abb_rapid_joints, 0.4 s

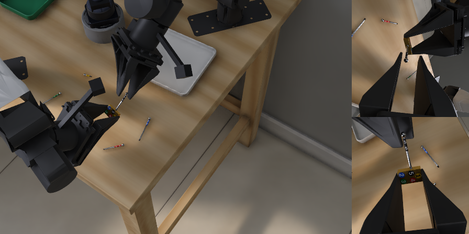R joints 22 22 106 60 45 84, 302 -42 886, -35 62 -70, 90 43 -7, 30. L joints 54 -17 138 13 81 -118, 287 0 922, 28 -67 -69, -6 -73 68, 23. Camera 826 -34 1676, -51 12 -85, 28 96 -3
T_ROB_R: MoveAbsJ [21.5,21.6,106.4,60.1,45.0,84.2], vmax, fine, tool0;
T_ROB_R: g_MoveTo 29.7;
T_ROB_L: MoveAbsJ [54.5,-16.8,138.3,12.7,80.7,-118.4], vmax, fine, tool0;
T_ROB_L: g_MoveTo 23.2;

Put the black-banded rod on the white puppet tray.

T_ROB_R: MoveAbsJ [21.5,21.6,106.4,60.1,44.9,84.2], vmax, fine, tool0;
T_ROB_R: g_MoveTo 19.6;
T_ROB_L: MoveAbsJ [54.2,-16.8,138.8,12.5,80.6,-118.8], vmax, fine, tool0;
T_ROB_L: g_MoveTo 0.0;
